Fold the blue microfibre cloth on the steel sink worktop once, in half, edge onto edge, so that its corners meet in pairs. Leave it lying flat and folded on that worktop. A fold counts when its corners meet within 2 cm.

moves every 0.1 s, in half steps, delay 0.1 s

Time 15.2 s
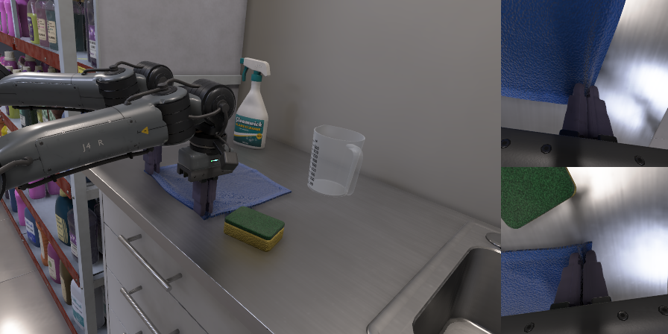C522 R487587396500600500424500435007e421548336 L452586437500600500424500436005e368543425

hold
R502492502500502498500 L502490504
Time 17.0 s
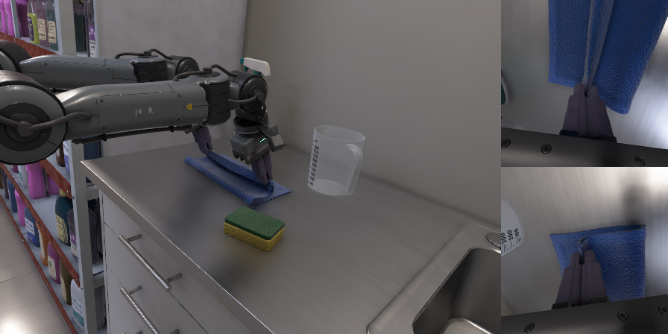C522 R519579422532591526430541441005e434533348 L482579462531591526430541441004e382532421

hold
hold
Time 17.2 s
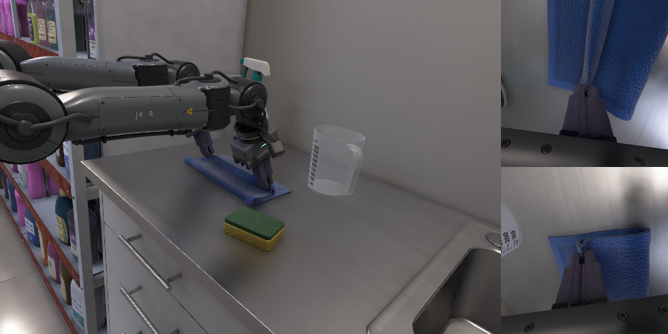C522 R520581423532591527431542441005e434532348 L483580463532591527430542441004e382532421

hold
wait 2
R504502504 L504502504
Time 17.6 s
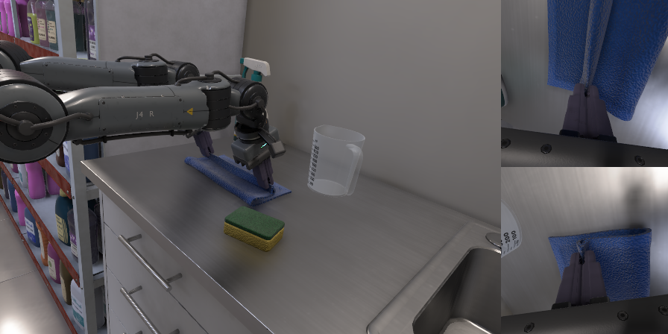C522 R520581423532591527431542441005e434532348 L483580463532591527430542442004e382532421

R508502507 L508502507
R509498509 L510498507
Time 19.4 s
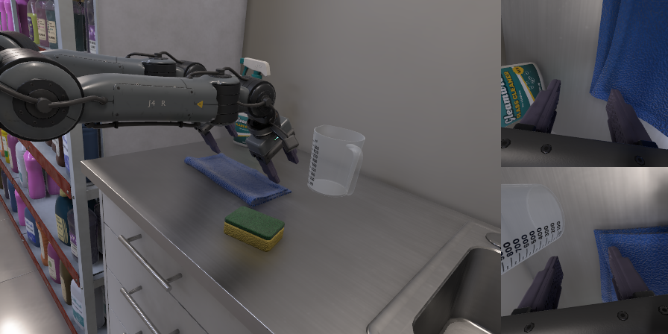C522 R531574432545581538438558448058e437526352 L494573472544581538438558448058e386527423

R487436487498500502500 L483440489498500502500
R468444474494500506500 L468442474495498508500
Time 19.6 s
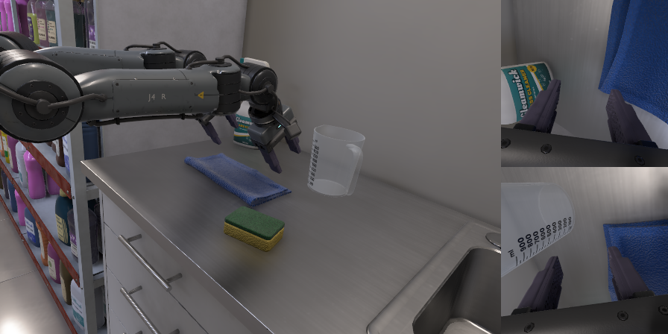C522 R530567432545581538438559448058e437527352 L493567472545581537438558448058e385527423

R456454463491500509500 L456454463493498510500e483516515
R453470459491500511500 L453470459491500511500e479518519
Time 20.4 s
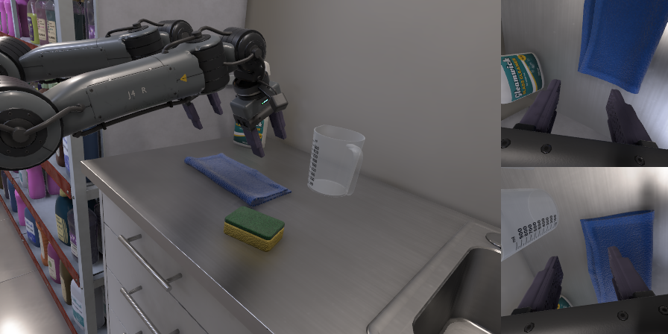C522 R519557422538587532433549444058e433534347 L482557462537587531433549444058e381531427

hold
hold
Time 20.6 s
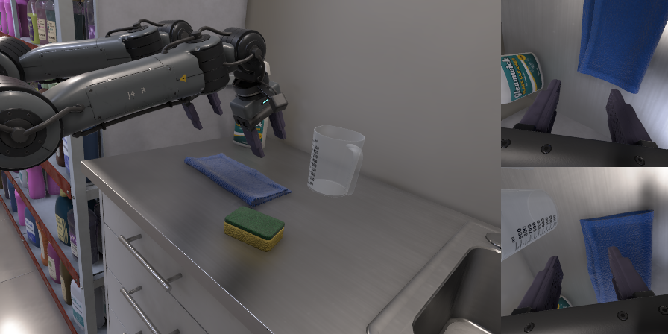C522 R519557422537587532433549444058e433534347 L482557462537587531433549444058e381531427

hold
hold
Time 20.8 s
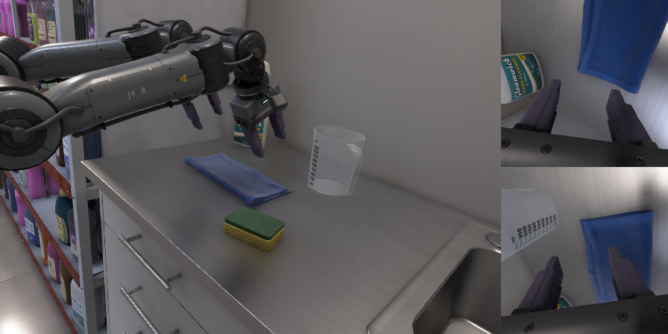C522 R519557422537587532433549444058e433534347 L482557462537587531433549444058e381531427

hold
hold
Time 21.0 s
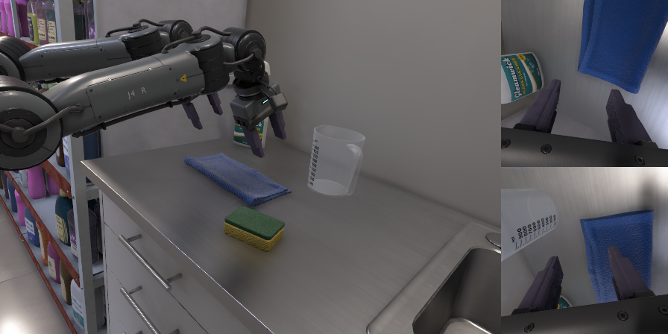C522 R519557422537587532433549444058e433534347 L482557462537587531433549444058e381531427

hold
hold
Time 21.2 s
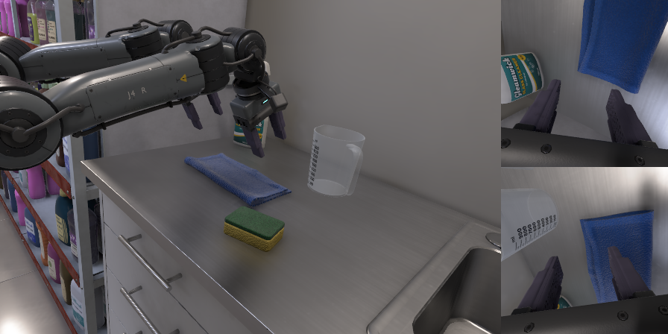C522 R519557422537587532433549444058e433534347 L482557462537587531433549444058e381531427

done
